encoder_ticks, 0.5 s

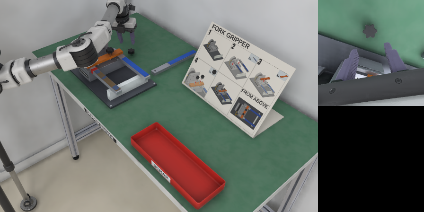R joints 21 104 -88 77 -82 89 5, 834 201 86, 13 5 -99, 78 -62 7, 50. Torso joints 592. Base. Camera 439 -1140 949, 28 68 -68, 92 -38 0
2285,3226,1052,2922,1114,3056,2105,50,592,0,0,2048

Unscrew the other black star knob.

2436,3325,1122,3110,1225,3089,2689,50,592,0,0,2048
